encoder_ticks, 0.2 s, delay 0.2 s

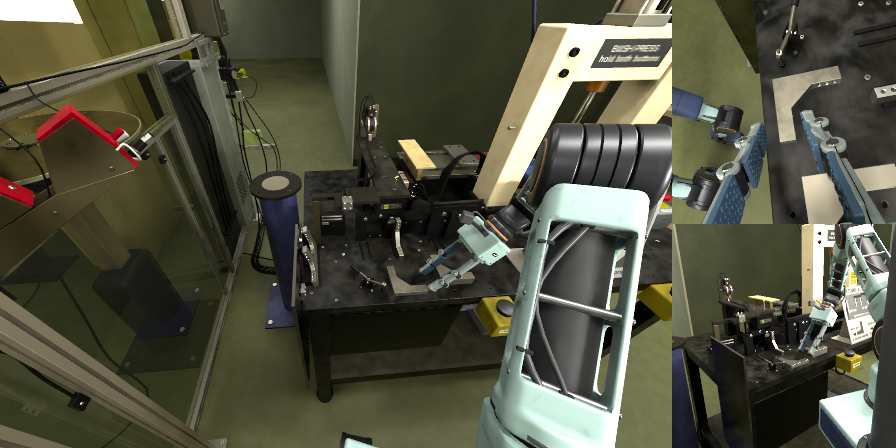R joints 6 43 -14 90 39 82 30, 489 17 60, -26 59 -76, 92 40 0, 41. Torso joints 265. Base. Camera 2 156 611, 74 19 -65, 25 -97 0
2117,2540,1890,3067,2486,2979,2393,41,265,0,0,2048

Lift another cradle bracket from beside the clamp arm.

2114,2545,1895,3127,2522,2905,2388,41,265,0,0,2048
